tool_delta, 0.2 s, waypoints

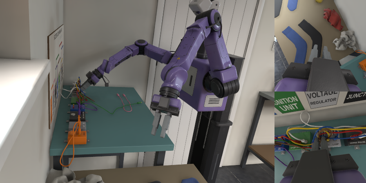R -298 456 1348, -67 72 -21, -30 0 95, 10. L 109 356 679, -20 84 -51, -93 1 38, 20. Base. Camera 1349, 3 31 95, 99 -11 0

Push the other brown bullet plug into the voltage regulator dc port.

R500499503500500500490 L500500500 B500500500
